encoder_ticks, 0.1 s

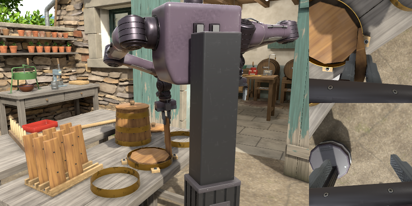R joints 117 81 -131 101 -76 2 -69, 404 -456 322, 0 1 -100, -5 -100 -1, 110. L joints 75 7 -103 79 -67 -13 -20, 447 -50 213, 5 -9 -100, -3 -100 9, 16. Torso joints 920. Base. Camera -846 451 594, 93 -31 -19, -32 -95 -1
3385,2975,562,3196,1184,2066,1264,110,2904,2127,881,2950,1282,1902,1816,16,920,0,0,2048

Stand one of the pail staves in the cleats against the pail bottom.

3385,2975,562,3196,1184,2066,1264,110,2899,2126,877,2946,1289,1900,1812,1,920,0,0,2048
